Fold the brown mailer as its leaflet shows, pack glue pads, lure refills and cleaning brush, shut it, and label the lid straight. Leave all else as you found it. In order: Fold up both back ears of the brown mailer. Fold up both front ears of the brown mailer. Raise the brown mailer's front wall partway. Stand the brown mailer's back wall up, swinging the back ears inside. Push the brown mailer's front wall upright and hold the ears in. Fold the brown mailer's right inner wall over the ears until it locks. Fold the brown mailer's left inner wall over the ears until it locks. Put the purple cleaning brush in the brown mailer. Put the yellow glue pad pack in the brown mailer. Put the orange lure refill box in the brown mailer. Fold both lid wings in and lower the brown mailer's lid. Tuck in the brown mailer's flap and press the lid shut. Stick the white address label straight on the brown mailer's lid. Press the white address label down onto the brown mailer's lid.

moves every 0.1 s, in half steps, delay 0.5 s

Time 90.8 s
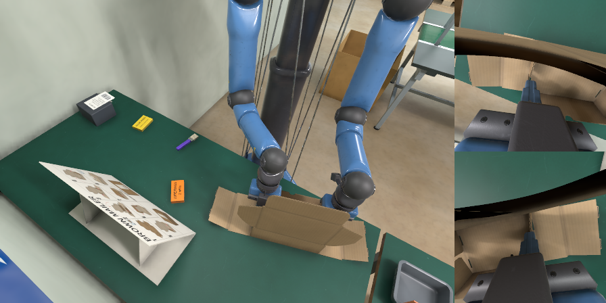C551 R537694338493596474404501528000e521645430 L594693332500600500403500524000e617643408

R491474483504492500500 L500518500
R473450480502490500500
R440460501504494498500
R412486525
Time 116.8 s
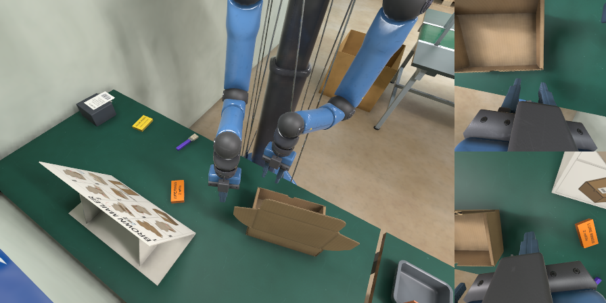C551 R506684347498599483401500511000e516646434 L549681367492598485413500549039e614645423

B497494497
R500500500 B494489495
B491483492
B488477489
B486472486
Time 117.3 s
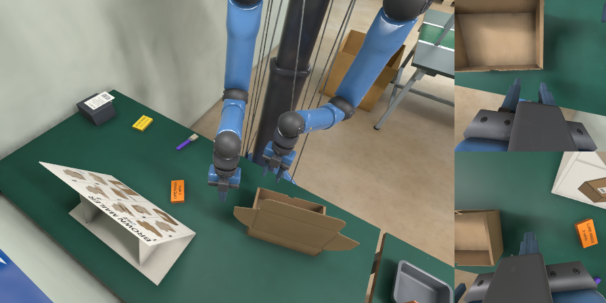C551 R506683347498599483401500512000e516646434 L549681368492598485413500549039e614645424

B483468485
B481464483
B480462481
B479460480
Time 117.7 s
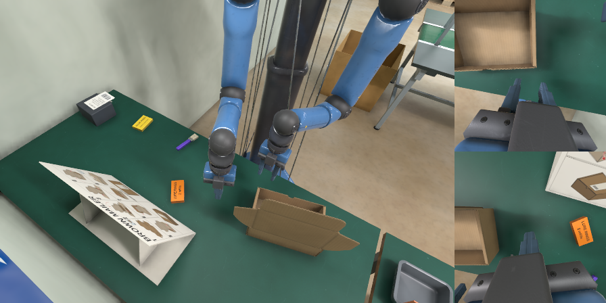C551 R501683350498599483401500513000e512646437 L544681371491598485413500550039e610645426

B477458480
B477456479
B477457479
B477457479
